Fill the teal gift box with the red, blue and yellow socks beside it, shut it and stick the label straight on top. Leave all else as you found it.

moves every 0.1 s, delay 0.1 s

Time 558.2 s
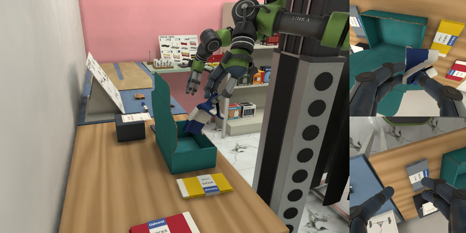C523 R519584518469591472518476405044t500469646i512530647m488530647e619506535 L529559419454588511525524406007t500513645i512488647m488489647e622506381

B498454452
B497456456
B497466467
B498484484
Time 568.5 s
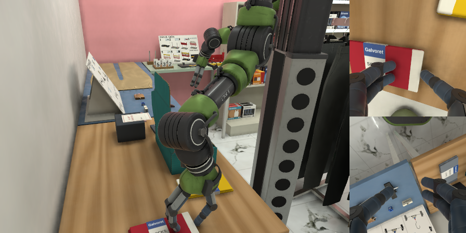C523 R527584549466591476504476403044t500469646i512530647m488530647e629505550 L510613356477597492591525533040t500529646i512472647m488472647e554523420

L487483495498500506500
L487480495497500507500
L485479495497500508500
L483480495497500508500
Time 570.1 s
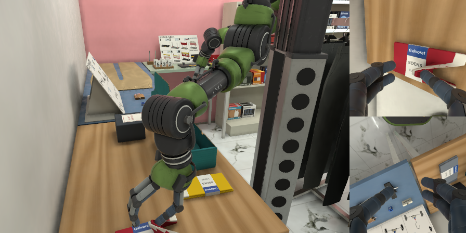C523 R527584549466591476504476403044t500469646i512530647m488530647e629505550 L490604349457589485583546530040t500529646i512472647m488472647e552522418

L506512503508500476500
L505509502507500480500
L503505502504500487500
hold
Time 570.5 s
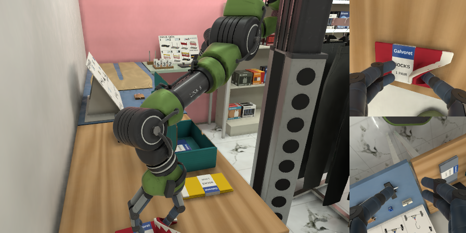C523 R526584549466591476504476403044t500469646i512530647m488530647e629505550 L492609350480598493592522533040t500529646i512472647m488472647e541517408

hold
hold
hold
hold
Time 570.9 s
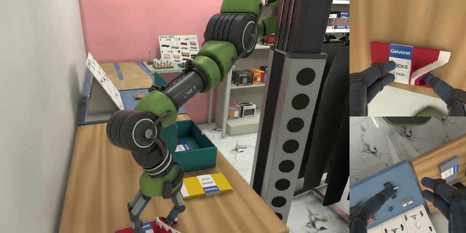C523 R527584549466591476504476403044t500469646i512530647m488530647e629505550 L492609350484598494593518533040t500529646i512472647m488472647e538515406

L501500501t500495500i500506500m500505500
L501500501501500500500
L503500501t500495500i500506500m500505500
L503500501501500499500t500495500i500506500m500505500
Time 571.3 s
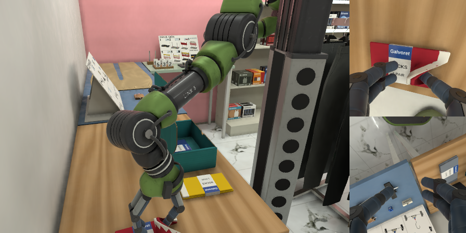C523 R527584549466591476504476403044t500469646i512530647m488530647e629505550 L492609350484598494593517533031t500525646i512477647m488476647e538515406

L504500502t500495500i500506500m500505500
L504500502500500499500t500495500i500506500m500505500
L504500502500500499500t500495500i500506500m500505500
L504500502500500499500t500495500i500506500m500505500
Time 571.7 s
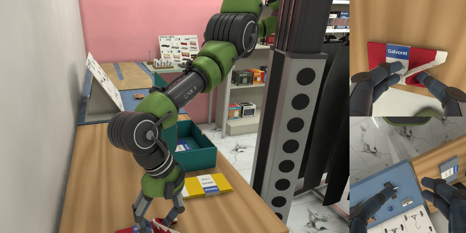C523 R527584549466591476504476403044t500469646i512530647m488530647e629505550 L493610350485599495593516533020t500519646i512484647m488481647e538515405

L504500502t500495500i500506500m500505500
L504500502500500499500t500495500i500506500m500505500
L503499502t500500499i500501499m500505500
L503497502t500501500m500505500
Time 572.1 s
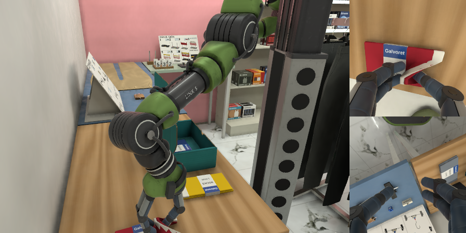C523 R527584549466591476504476403044t500469646i512530647m488530647e629505550 L494610350486599495593515533011t500515646i512488648m488487647e538516406

L502489501499500502500t500496498i500504498m500501499
L501477501498500506500t500490497i500508498m500503498
L501462501496500513500t500486495i500510497m500505497
L501449501494500519500m500507497
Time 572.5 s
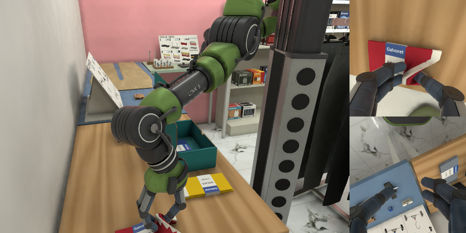C523 R526584549466591476504476403044t500469646i512530647m488530647e629505550 L495606350483598494592519533009t500514645i512489647m488488646e541517408

L501438501492500526500i500510496
L500432501491500530500
L500438501491500529500
L500449500492500524500
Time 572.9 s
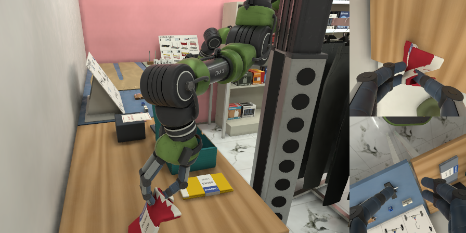C523 R527584549466591476504476403044t500469646i512530647m488530647e629505550 L494587350457589486584545531008t500514645i512489647m488488646e553523420

L500467500495500516500
hold
hold
hold
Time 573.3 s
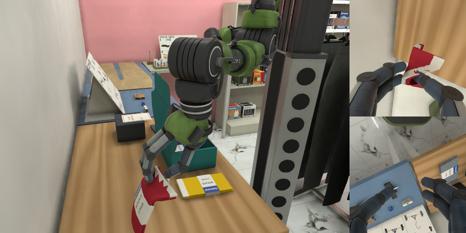C523 R527584549466591476504476403044t500469646i512530647m488530647e629505550 L494576350442580482574561528008t500514645i512489647m488488646e560525427

hold
hold
L504498504499504498500
L509497507498508495500
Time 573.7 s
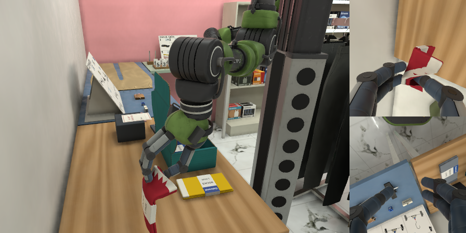C523 R527584549466591476504476403044t500469646i512530647m488530647e629505550 L493576350442579482574561528008t500514645i512489647m488488646e560525428

L516495513498516491500
L523494519497522487500
L528492523497528483500t500489496i500511496
L531491526496531481500
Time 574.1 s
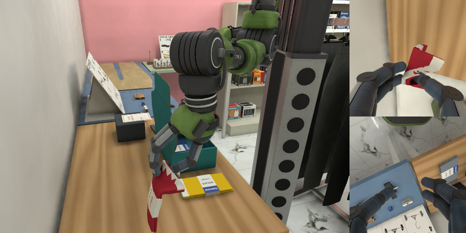C523 R527584549466591476504476403044t500469646i512530647m488530647e629505550 L499575354447584489584554512008t500514645i512489647m488488646e561525429

L532489527496533480500
L531489529497534480500
L530489529498534481500
L528489530498534481500
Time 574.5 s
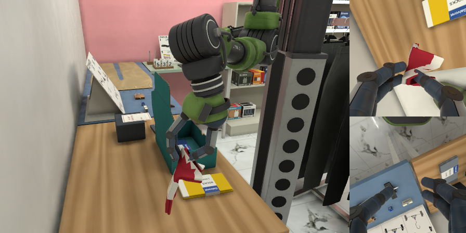C523 R527584549466591476504476403044t500469646i512530647m488530647e629505550 L509572363465594501591534478008t500514645i512490647m488488646e564525434

L526489531499535482500
L524489532499535482500
L522488533500536483500
L519487535501536484500
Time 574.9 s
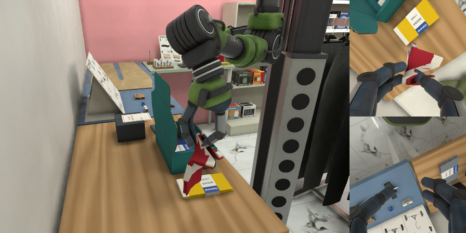C523 R527584549466591476504476403044t500469646i512530647m488530647e629505551 L518569373487599509581516444008t500514645i512490647m488488646e568525439

L515486538503536485500
L511486541504536486500
L505485548505537489500
L500485555506536492500
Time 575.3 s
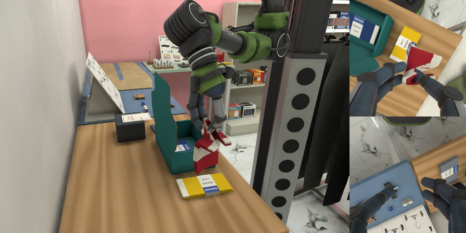C523 R527584549466591476504476403044t500469646i512530647m488530647e629505550 L523565385508599513555507416008t500514645i512490647m488488646e575524444

L493485564506533498500
L487487571507529503500
L483490577506522510500
L482494580506514516500t500489496i500511495
